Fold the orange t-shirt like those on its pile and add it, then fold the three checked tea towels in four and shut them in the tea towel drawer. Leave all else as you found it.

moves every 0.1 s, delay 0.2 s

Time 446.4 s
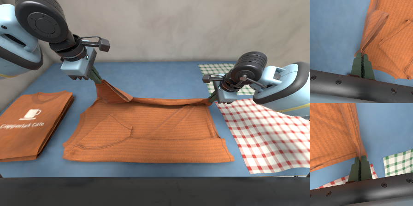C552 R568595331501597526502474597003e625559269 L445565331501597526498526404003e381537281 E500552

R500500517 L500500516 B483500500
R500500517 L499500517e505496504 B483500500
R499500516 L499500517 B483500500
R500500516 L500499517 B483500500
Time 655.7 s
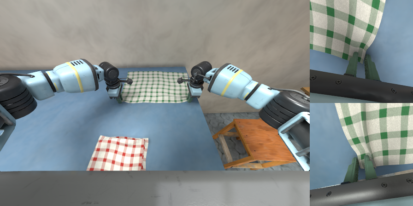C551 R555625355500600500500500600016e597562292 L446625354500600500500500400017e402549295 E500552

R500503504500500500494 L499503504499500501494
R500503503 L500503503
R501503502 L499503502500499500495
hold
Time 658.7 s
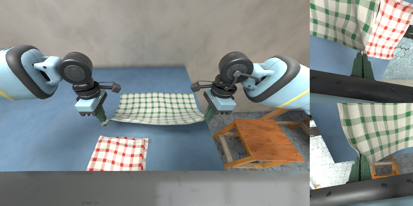C552 R555593302500598481499519598002e621552277 L446592301500598481501481402001e378533278 E500552

R500488477e506482496 L501487477497500500500
R500491484498500500500e505487496 L500491485
R500495492 L500496493
hold
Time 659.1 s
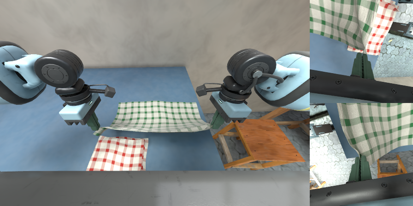C552 R555586291501597477499523597002e624546275 L446586289500597477501477403001e375530275 E500552

hold
L500500500499500499500
L500500500
hold
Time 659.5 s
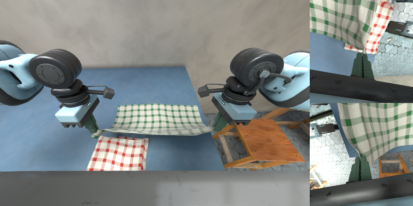C552 R555585288500597476499524597002e625545274 L446585287499597476501476403001e375530274 E500552

hold
hold
R502501505498500500500 L501502506499499500500
R504501511497500500500 L503503512498500500500
R505501518496500500500 L504505518497500501500
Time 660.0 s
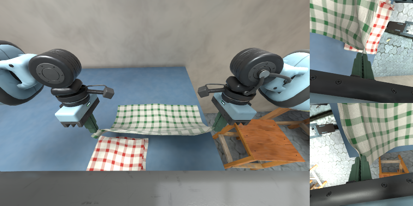C552 R555585289500597476499524597002e625545274 L446585287500597475500475403001e374530274 E500552

R505501521496501500500 L505506521496500501500
R505502522496501500500e495496506 L504507523495500500500
R504503522496500500500e493491508 L503508522496500500500
R503504522496500500500e491494509 L502508521496500500500e512502511
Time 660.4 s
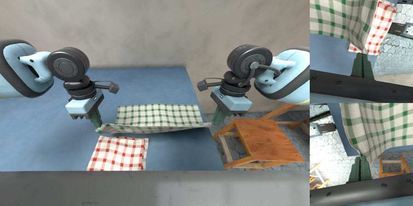C552 R557586295500596471500529596002e623546276 L448587294500596471501471404001e378532279 E500552

R501506522496500500500e490495510 L501508521496501500500e513502511
R500509522496500500500e489494511 L500509521496500500500e511504509
R500512522497500500500e488498511 L500511520497500500500
R500513521497500500500 L500511519497500500500
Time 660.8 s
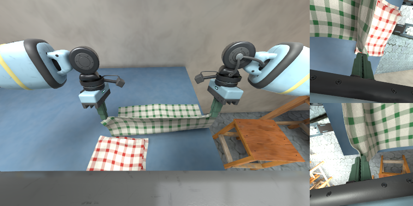C552 R558587305500593464500536593002e620543280 L449590304500594465500465406001e384533284 E500552

R500515519497500500500 L500512518497500500500
R500517518497500499500 L500514517497500500500
R500517518497500499500 L500515517498500500500
R500518518497500500500 L499517516497500500500
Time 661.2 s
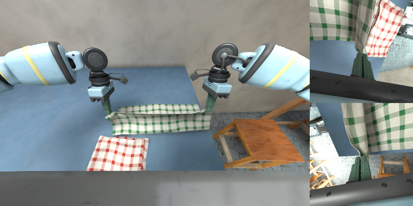C552 R558593314499591460500540591002e615544284 L449595312500592460500460408001e389536288 E500552

R500519517498500500500 L499517515497500500500
R500519516498500500500 L500517515497500500500
R499518516497500500500 L501516516498500500500
R500518517497500500500 L500517516498500500500
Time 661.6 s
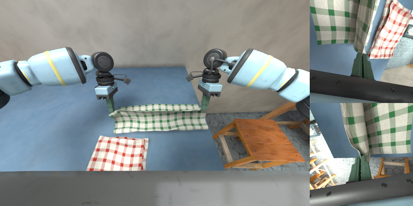C552 R558600321500589455500545589002e609548288 L449602319500590456500456410001e394541291 E500552

R500518517498500500500 L499517515498500500500
R500518516498500500500 L500517515497500500500
R500519516497500500500 L500516515497500501500e520508508
R500519516497500500500 L500517515497500501500e522508508
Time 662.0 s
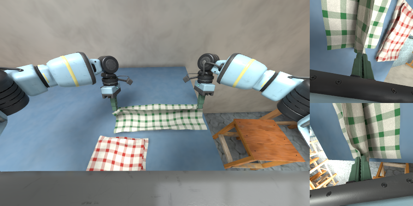C552 R558608329500588452500548588002e601552292 L449609326500588452500452412001e400545294 E500552

R500519516498500500500 L500517515498500500500
R500519516498500499500 L500517515498500500500
R500517516498500499500 L499516515498500500500
R500513514498500500500 L500512513498500500500
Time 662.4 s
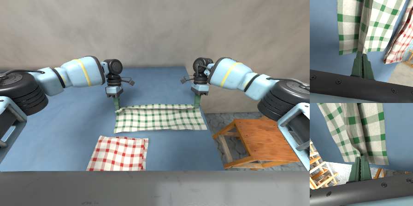C552 R558616335499585448500552585002e591556296 L449616332500586448500448414001e410550298 E500552

R500508510 L500508509
R500504505 L500503505
hold
hold
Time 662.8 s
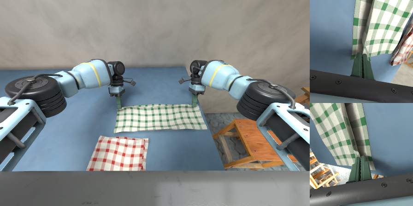C552 R558622341499584445500555584002e578559299 L449621338500584446500446416001e419554300 E500552

hold
hold
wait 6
L500500500499500500500
hold
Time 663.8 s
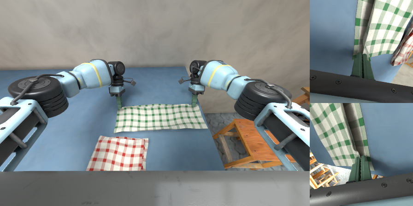C552 R558622342499584446500554584002e577559299 L449622338500584446500446416001e420554300 E500552

hold
hold
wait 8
R500498497499499500516 L500498497500500500517
R500497495500499500517 L500497495501500500500
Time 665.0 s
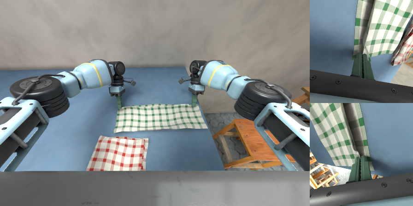C552 R558622342499584446500554584002e577559299 L449622338500584445500445416001e420555300 E500552

R500497499503500500500 L500498498503500500500
R500499504507500500500 L500499504506500500500
R500500509510500500500 L500500509510501500500
R500499512513500500504 L500499513513501500504
